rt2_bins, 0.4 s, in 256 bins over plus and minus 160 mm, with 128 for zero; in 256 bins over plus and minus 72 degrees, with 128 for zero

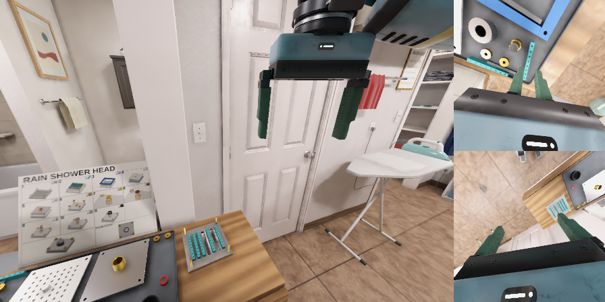R 419 -106 487, 0 0 -100, 0 100 0, 110. L 362 754 72, -1 1 -100, -58 82 1, 23. Base. Camera 181 3 544, 93 3 -36, 3 -100 0

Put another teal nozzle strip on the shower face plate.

0 128 128 128 128 128 128 0 128 125 112 128 128 128 202 128 128 128
